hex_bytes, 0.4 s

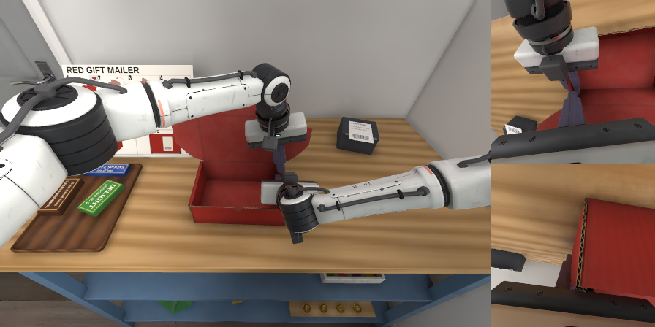R 106 482 436, 3 57 82, -100 1 3, 9. L 96 418 421, 21 96 17, -98 21 2, 0. Base. Head 0 44. Camera 1370, 0 69 72, 100 0 0

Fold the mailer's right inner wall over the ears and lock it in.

800800800800800800F0C84984C8AB800800800FFC800800800800800
